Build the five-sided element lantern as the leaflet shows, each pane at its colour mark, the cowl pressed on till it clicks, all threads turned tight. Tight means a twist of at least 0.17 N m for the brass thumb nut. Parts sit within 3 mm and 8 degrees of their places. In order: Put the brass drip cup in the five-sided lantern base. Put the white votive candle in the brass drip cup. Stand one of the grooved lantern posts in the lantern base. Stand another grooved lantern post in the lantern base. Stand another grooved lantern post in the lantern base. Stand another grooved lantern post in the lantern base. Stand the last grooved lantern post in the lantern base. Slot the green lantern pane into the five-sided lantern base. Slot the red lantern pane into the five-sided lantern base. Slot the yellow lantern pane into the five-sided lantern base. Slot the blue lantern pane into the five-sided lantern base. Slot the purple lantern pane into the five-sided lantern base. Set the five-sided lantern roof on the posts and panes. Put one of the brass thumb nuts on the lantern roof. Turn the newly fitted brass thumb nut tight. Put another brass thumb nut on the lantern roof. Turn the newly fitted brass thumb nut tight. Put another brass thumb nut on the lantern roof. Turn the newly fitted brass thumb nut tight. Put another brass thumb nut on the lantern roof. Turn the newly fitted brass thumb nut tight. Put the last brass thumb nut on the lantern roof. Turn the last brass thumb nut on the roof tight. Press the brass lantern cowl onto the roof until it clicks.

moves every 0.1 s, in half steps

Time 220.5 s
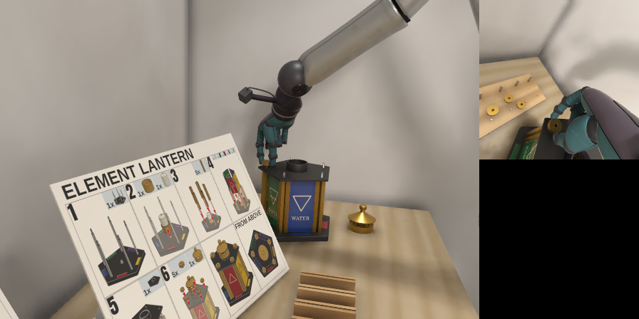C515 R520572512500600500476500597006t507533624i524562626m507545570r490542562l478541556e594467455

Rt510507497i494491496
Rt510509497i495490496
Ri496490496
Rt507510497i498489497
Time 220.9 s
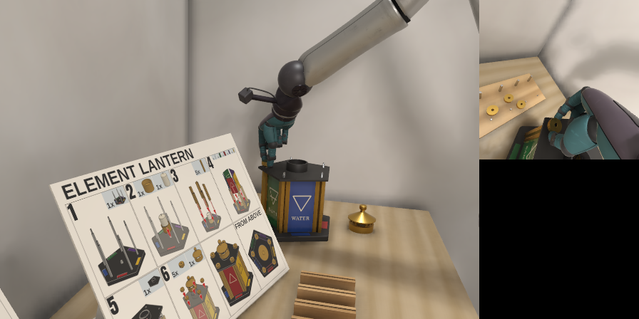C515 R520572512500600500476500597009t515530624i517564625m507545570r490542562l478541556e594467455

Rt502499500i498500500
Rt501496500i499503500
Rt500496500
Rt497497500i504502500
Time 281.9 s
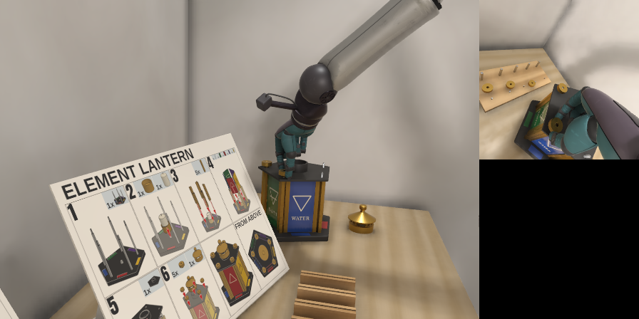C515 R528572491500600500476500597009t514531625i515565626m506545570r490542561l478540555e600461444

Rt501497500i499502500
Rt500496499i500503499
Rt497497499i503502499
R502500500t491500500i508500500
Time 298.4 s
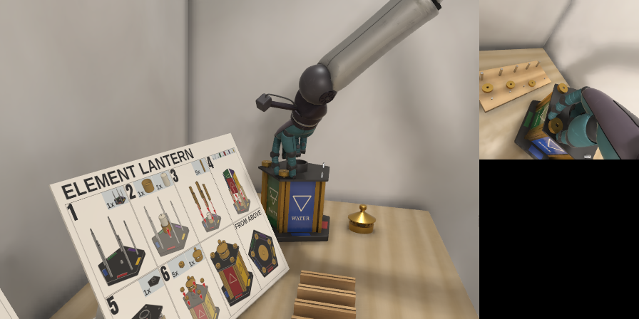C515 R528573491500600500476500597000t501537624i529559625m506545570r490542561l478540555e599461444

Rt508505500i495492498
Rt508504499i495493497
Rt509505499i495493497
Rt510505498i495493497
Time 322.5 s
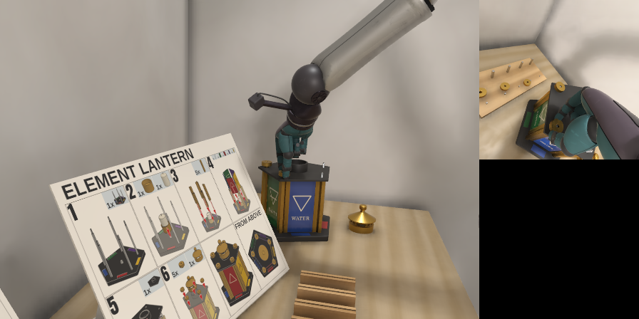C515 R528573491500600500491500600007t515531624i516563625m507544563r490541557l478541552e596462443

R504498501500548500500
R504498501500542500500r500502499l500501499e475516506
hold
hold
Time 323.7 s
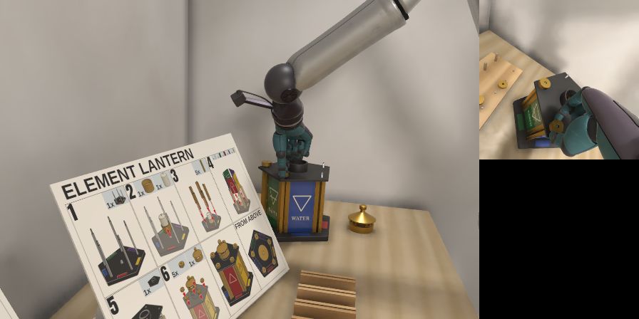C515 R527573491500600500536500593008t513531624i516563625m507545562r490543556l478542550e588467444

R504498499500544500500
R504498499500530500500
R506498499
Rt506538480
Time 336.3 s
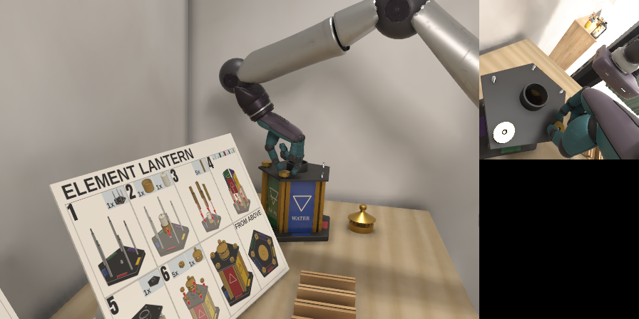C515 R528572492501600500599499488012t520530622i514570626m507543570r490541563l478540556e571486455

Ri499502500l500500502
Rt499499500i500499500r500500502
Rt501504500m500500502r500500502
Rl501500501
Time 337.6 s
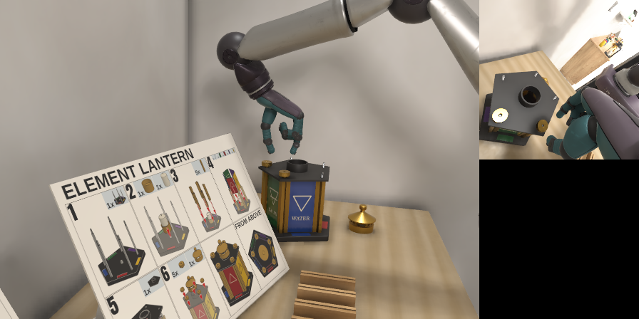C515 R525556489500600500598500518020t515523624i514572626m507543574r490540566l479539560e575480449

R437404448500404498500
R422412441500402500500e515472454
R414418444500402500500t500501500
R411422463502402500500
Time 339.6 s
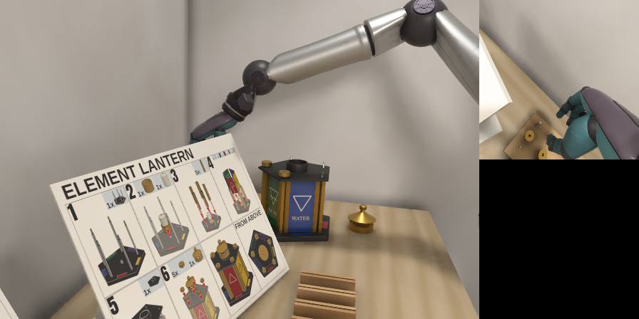C515 R484576493502600501400502497019t515524624i514572626m507543574r490540566l479539560e593489484

R506630503495412503500
R504612501497424504500
R504588499498440502500
R504554499498464502500
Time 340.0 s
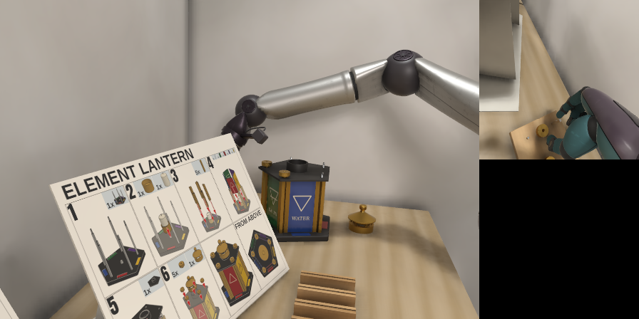C515 R485595494501600500410501455019t515524624i514572626m507543574r490540566l479539560e592516498

hold
R502506498500494502500
hold
hold
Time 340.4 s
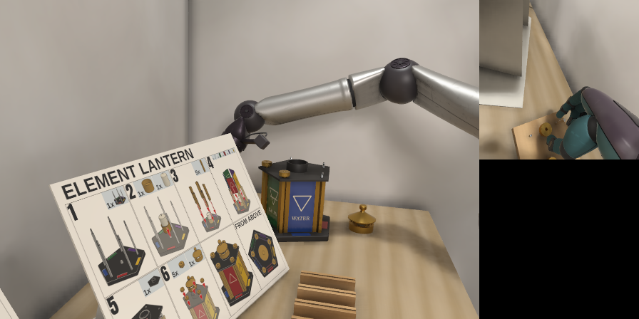C515 R485597494500600500413500451019t515524624i514572626m507543574r490540566l479539560e592521499

hold
R501518496
R501536496e493528503
R501550496e493536503
R500546498e494530501
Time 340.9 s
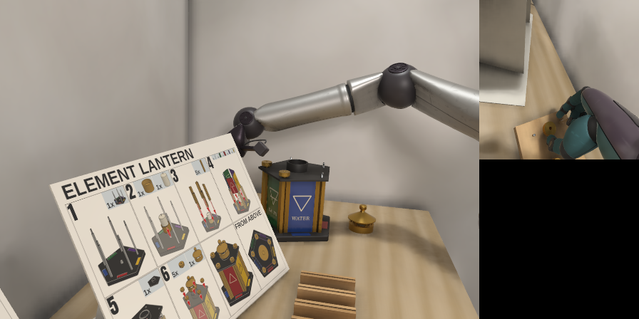C515 R485602493500600500413500451019t515524624i514572626m507543574r490540566l479539560e591524499

R502530498e492520501
R502514498e496508499
Re498504500
Rt500504500i500491500
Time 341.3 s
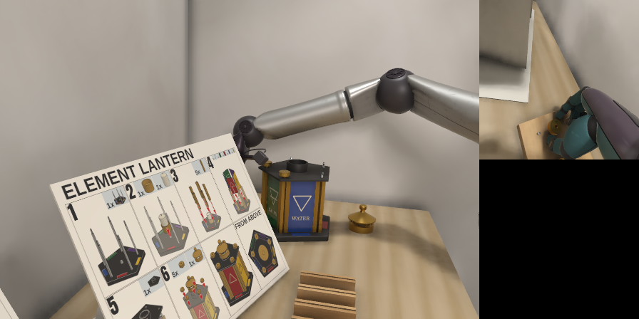C515 R485606493500600500413500451019t515524624i514572626m507543574r490540566l479539560e590526499

Rt500509500
Rt500501500i500495500
Rt500510498i501486497m500500499r500500499l500500499
Rt502519494i504477492m500500497r500500497l500500497
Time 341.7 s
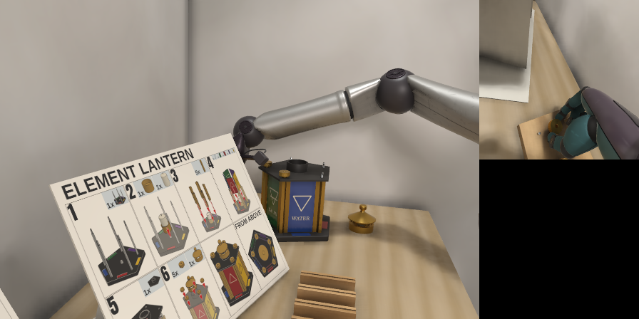C515 R485606493500600500413500451010t515528624i515564627m507543574r490540566l479539559e590527499

Rt503525491i505473489
Rt503523492i504478490m500500497r500500497l501501497
Rt502522493i503478492m500500497r500500497
Rt502521494i504479492m500500497r500500497l501501498
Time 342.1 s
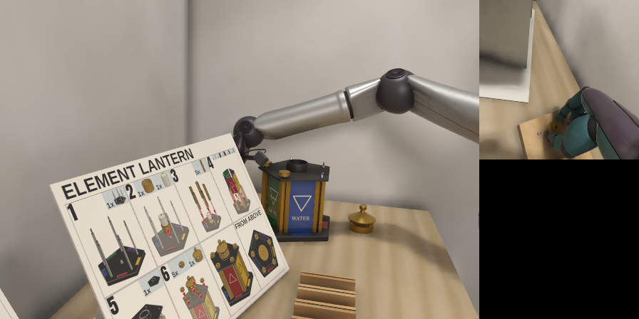C515 R485606493500600500413500451009t515529624i515562626m507543570r490540562l479540556e590527499

Rt502520494m500500497r500500497l500500498
Rt502518495i503482494m500500497r500500497l500500498
Rt502515496i502484495m500500497l500500498
Rt502513496i501486495m500500497r500501498l500501498
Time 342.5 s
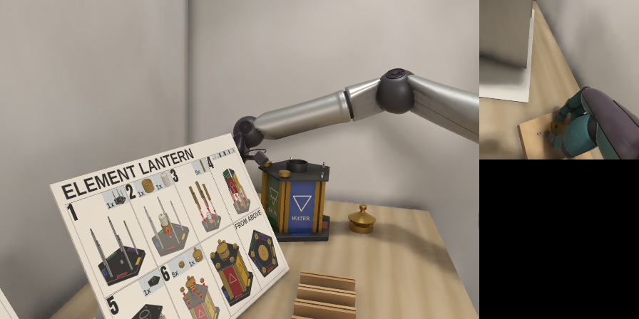C515 R485606493500600500413500451009t515528624i516562626m507543566r490540559l479540553e590527499

R502480498500506500500t502512497i501488496m500500497r500501498
R502450498500516500500t502511498i501489497m500501498l500501499
R504410501500536500500t502514497i502487496r500501499l500501499
R506376503500564500500t502516496i502486496e524356465
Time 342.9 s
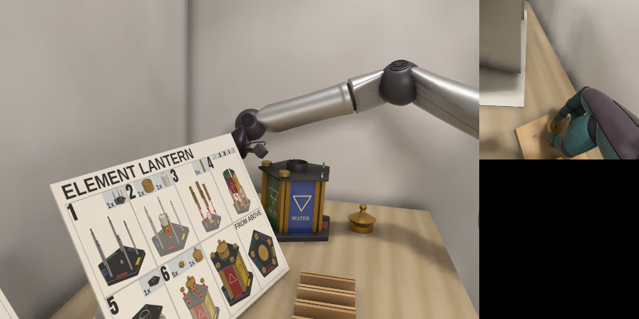C515 R485601493500600500410500456010t515528624i515562626m507544563r490541557l478541551e592519499

R519362509500588498500t502513497r500501499e525316433
R534364518500600498500t502512497i502487496r499501499
R556380531502604500500t502510497i502488496r499502499
R576398546502606500500t501509498i502490497
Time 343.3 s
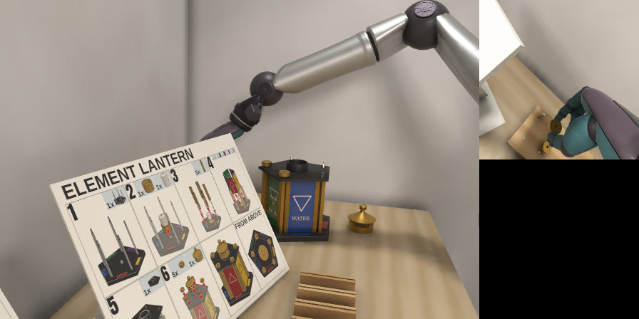C515 R490577496501600500401501513010t516528624i515562626m507544563r490542556l478542551e596487484

R597418562502608500500
R616436575500608502500t501513497i502488497
R630452584500606500500t501514496i501487496
R638464589500606500500e510454412
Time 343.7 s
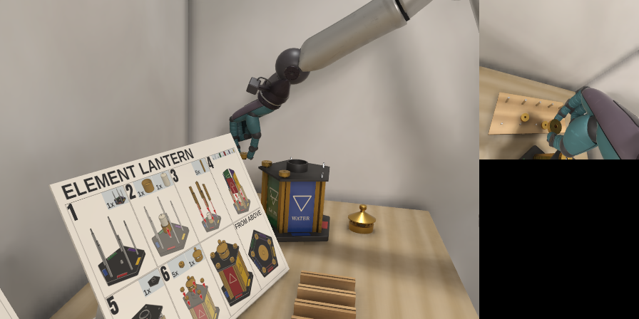C515 R508565508500600499428500570010t516528624i515562626m507544563r490543556l478542551e599467460

R636474586502604498500t501512497i502488496e504472438
R629484581502600498500e494488459
R607498568502588498500t501510497i502489497
R578512547500572498500t501512497i502488497
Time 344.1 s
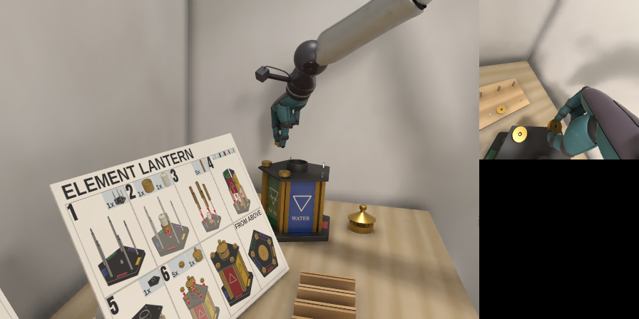C515 R528561521499600500474500596010t516528624i516562626m507544563r490543556l478542551e599463451

R546518528501550496500t501514496i502486496
hold
R508508503t501513497
Rt501512497i502487496
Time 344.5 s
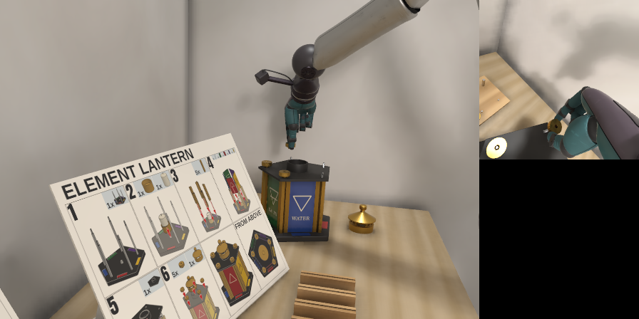C515 R535564526500600500502500600010t516529624i516563626m507544563r490543556l478542551e596465450

hold
Rt501511497i502488496
hold
R502502500i501489497
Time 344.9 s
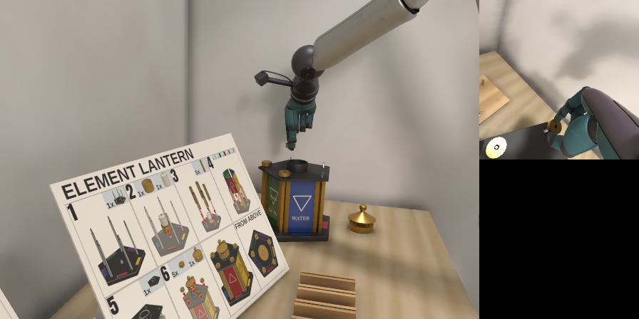C515 R535564526501600500502500600010t516528624i516562626m507544563r490543556l478542551e595465450

R504506501t501514496i501487496
R504510501t502517495i502485495
R504512499t501516495
R504512499t501515496
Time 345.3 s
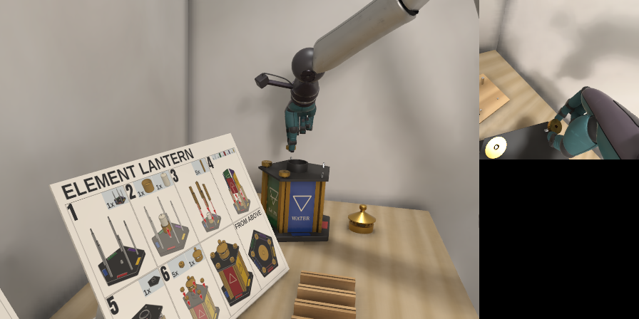C515 R536565526501600500501500600010t516529624i515563626m507544563r490543556l478542551e595465451

R504512499
R504512501
R502512500
R502512500
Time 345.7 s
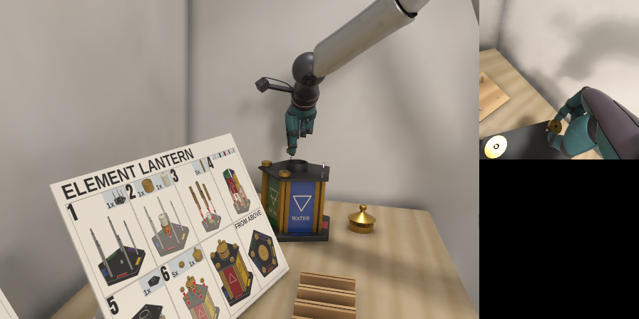C515 R536568526501600500502500600010t516529624i516562626m507544563r490543556l478542551e594466451

R502512498
R502512498
R502512498
R502512500
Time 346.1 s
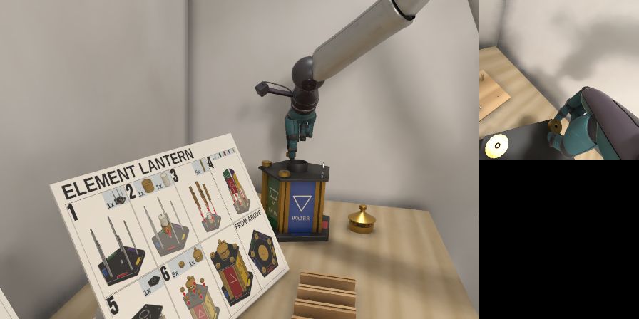C515 R536570526501600500501500600010t516529624i516562626m507544563r490543556l478542551e592467451

R502512500
hold
hold
R502498500
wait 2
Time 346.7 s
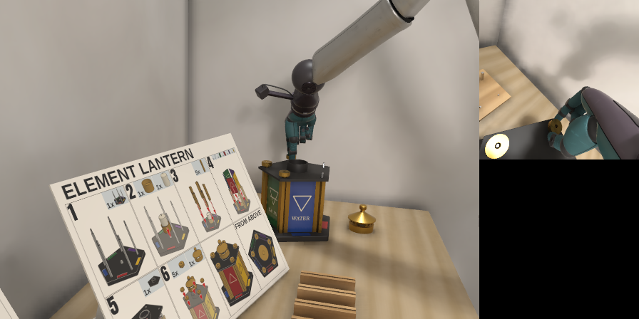C515 R536572526501600500501500600010t516529624i516562626m507544563r490543556l478542551e592467451

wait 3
R502500498t501508498i501492498m500500501r500500501l500500501
Rt500498500i500502500m500500502
Rt500495500i501505500m500500503r500499502l500499502
Rt495496500i504503500r500499502
Rt490500500i510500500m500500502r500499502l501499502
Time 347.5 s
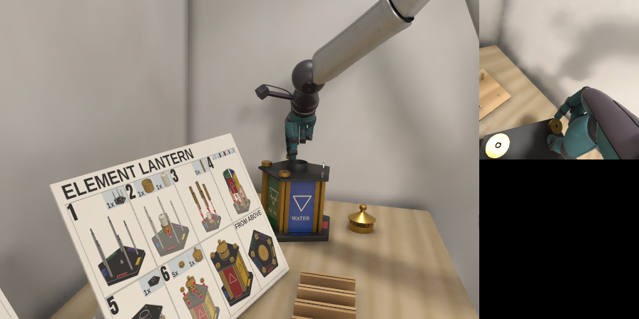C515 R536572526501600500501500600016t513524624i519566626m507544566r490542558l478541553e592467451

Rt486505500i513495500m500500502r500500502
Rt488507500i511493500
Rt495508500i504492499m500500502r500500501l500500501
Rt503509499i497491498r500500501
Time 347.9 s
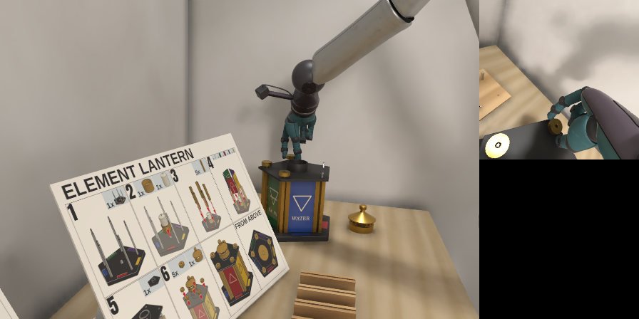C515 R536572526501600500501500600004t500532624i531558626m507544569r490542560l478540554e592467451

Rt508511499i494490498
Rt509506500r500500501l501500501
Ri495493498
Rt509505499i495493497m500500501
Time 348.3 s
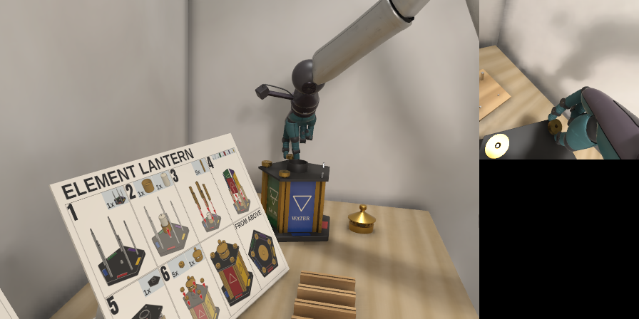C515 R536572526501600500501500600003t504533625i528558627m507544569r490542561l479540555e592467451

Rt509505499i494493497
Rt510506498i494493497
Rt511507498i494492497
Rt511508497i494492496
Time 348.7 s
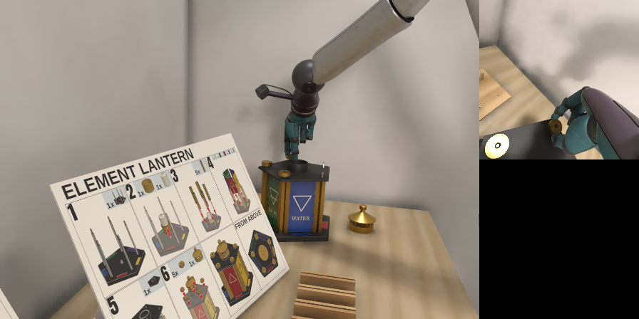C515 R536572526501600500501500600007t508530625i523561627m507544570r490542561l479540555e592467451

Rt510509497i494491496
Rt508510497i496490497
Rt504500500i498500500
Rt502497500i499502500
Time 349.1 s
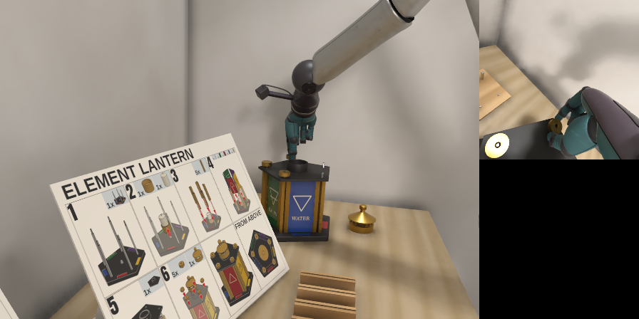C515 R536572526501600500501500600011t516528625i515563626m507544570r490542561l479540555e592467451

Rt501496500i499504500r500500501
Rt498497500i501503500
Rt492499500i508501500
Rt486503500i513496500
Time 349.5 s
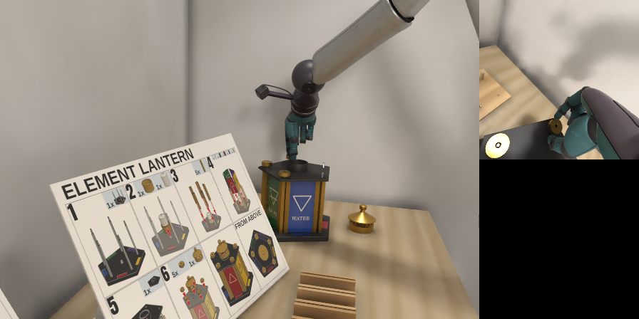C515 R536572526501600500501500600016t511525625i520567626m507544570r490542562l479540556e592467451

Rt486507500i514493500
Rt492508499i508492499
Rt500509499i501492498
Rt506510499i495490498
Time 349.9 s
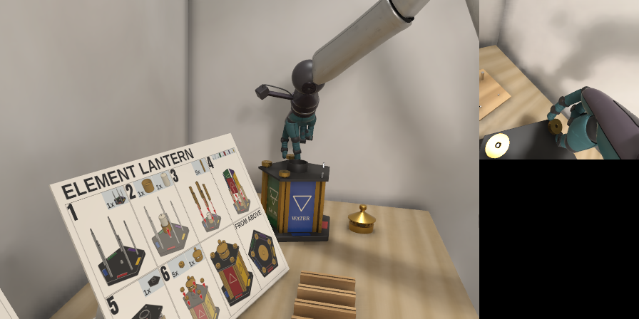C515 R536572526501600500501500600003t501533624i531558625m507544570r490542562l479540556e592467451

Rt508510499i494490498
Rt508505500i494493498
Rt509505500
Rt509505499i494493497
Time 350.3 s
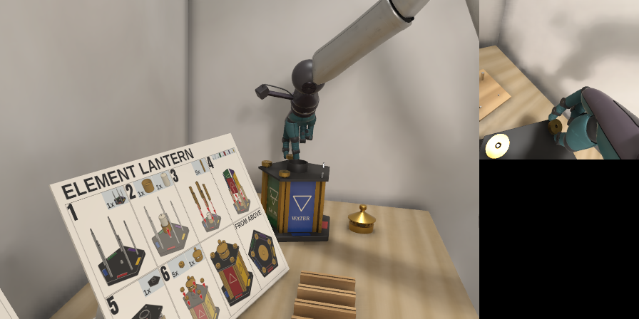C515 R536572526501600500501500600003t504533625i527558626m507544570r490542562l479540556e592467451

Rt510506498i494493497
Rt511506498i494493497
Rt511507498i494492497
Rt510509497i494491496
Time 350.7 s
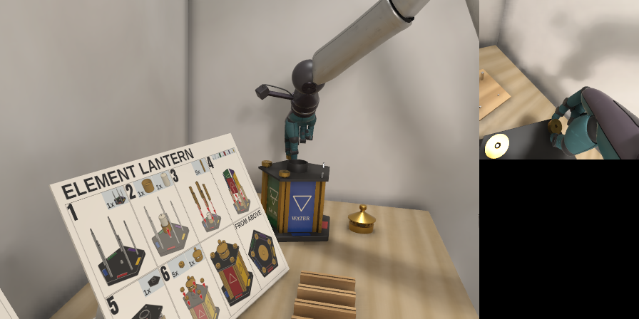C515 R536572526501600500501500600009t510529625i521562627m507544570r490542562l479540556e592467451

Rt509510497i496490497
hold
Rt502499500i498501500
Rt501496500i498504500
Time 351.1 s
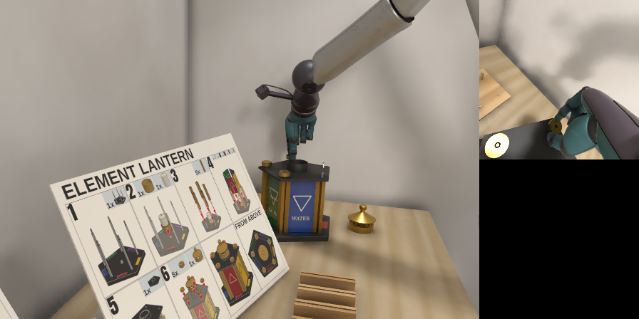C515 R536572526501600500501500600012t516527625i515564626m507544570r490542562l479540556e592467451

Rt500496500i499504500
Rt495498500i505502500
Rt488501500i511498500
Rt485506499i515494499
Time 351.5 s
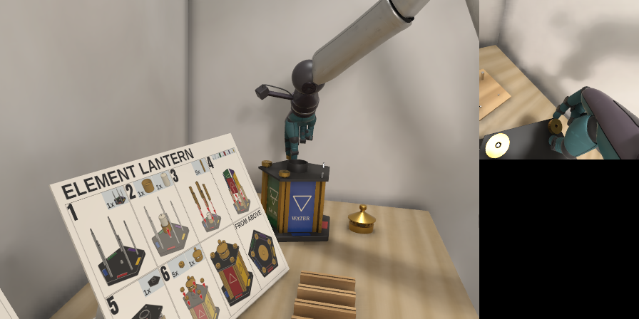C515 R536572526501600500501500600014t508525625i523565627m507544570r490542562l479540556e592467451

Rt489508499i511492499
Rt496508500i503492499
Rt504509500i497491499
Rt508510499i494490498
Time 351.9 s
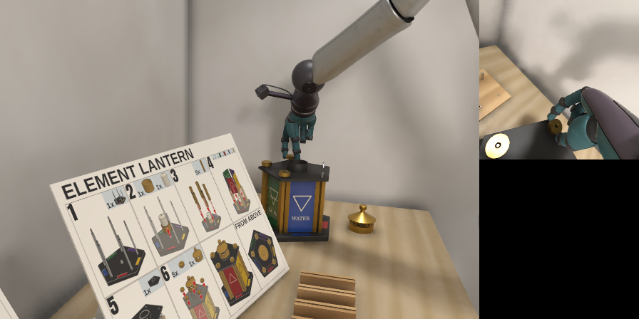C515 R536572526501600500501500600001t502534624i530557626m507544570r490542562l479540556e592467451

Rt509506500i495492498
Ri495493498
Rt509505499i494493497
Rt510505499i494493497
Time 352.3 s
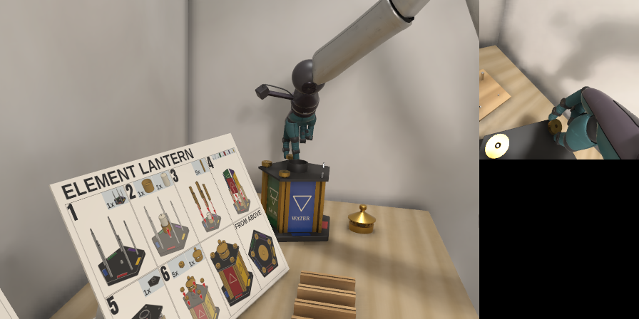C515 R536572526501600500501500600004t505533625i526559627m507544570r490542562l479540556e592467451

Rt510506498i493493497
Rt511507497i494492496
Rt510508497i494491496
Rt509509497i495490497
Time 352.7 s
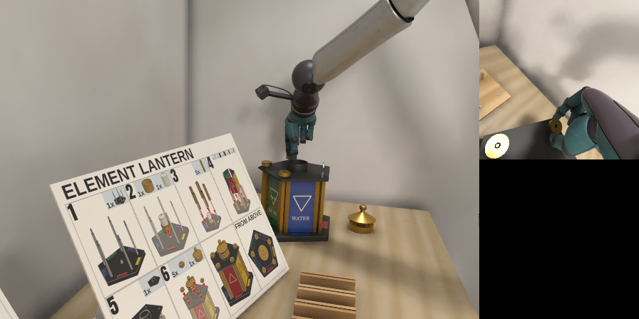C515 R536572526501600500501500600009t512529624i518562626m507544570r490542562l479540556e592467451

Rt508510497i497490497
Rt504500500i498500500
Rt502497500i499503500
Rt501496500i499504500
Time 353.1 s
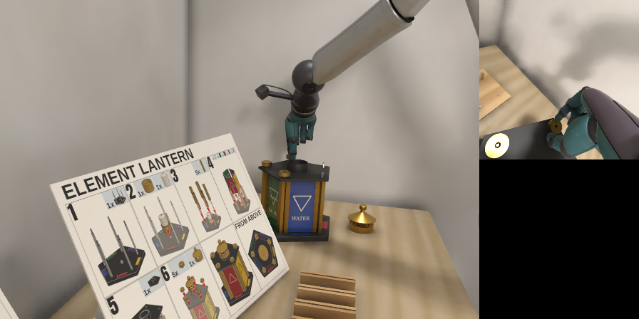C515 R536572526501600500501500600013t517526624i515565626m507544570r490542562l479540556e592467451

Rt497497500i502503500
Rt490500500i509500500
Rt485504500i514496500
Rt486507500i513493500
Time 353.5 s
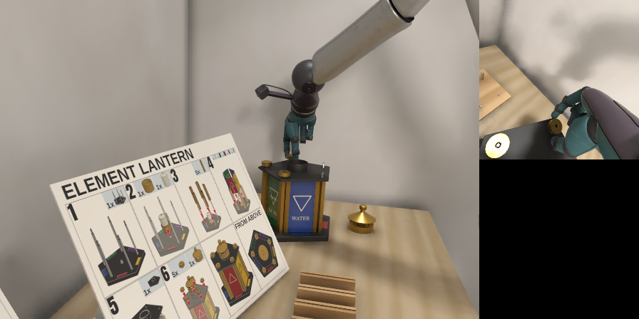C515 R536572526501600500501500600013t504527625i527564627m507544570r490542562l479540556e592467451

Rt493508499i506492499
Rt501509499i499491498
Rt507510499i494490497
Rt508509499i494490497
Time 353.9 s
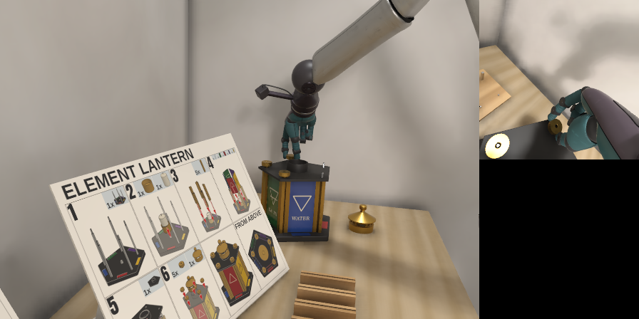C515 R536572526501600500501500600001t502535624i529557626m507544570r490542562l479540556e592467451

Rt508505500i495493498
Rt509505500
Rt510505499i495493497
Rt510505498i494493497
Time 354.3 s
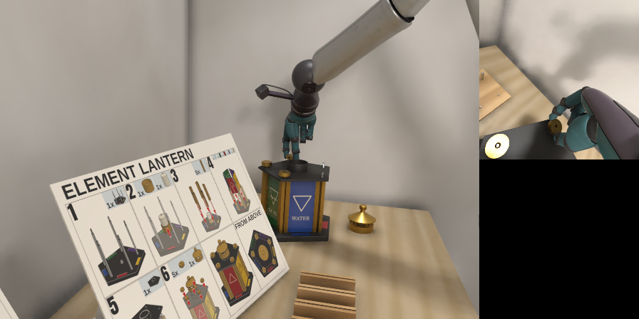C515 R536572526501600500501500600004t505532624i526559626m507544570r490542562l479540556e592467451

Rt511506498i493493497
Rt511507498i493492497
Rt510509498i494491497
Rt509510497
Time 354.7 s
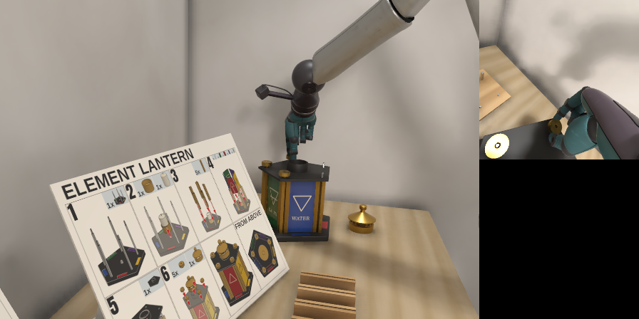C515 R536572526501600500501500600010t514529625i517563626m507544570r490542562l479540556e592467451

hold
Rt503498499i499502499
Rt501495500i499504500
Rt499496500i500504500
